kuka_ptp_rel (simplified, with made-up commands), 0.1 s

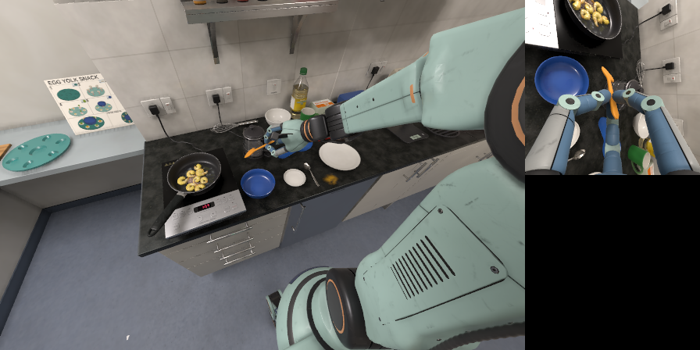R joints 20 -3 131 76 43 -54, 452 8 253, 62 46 -64, 77 -51 39, 4, tips 0 -11 145, 7 4 145, -9 5 145. Torso joints 310. Base. Head -20 52. Camera 40 184 646, 58 -21 -78, -34 -94 0

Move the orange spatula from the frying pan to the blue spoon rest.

PTP_REL {A1 2.91, A2 1.98, A3 -1.15, A4 0.34, A5 1.01, A6 -1.42}
GRIP(0.0)
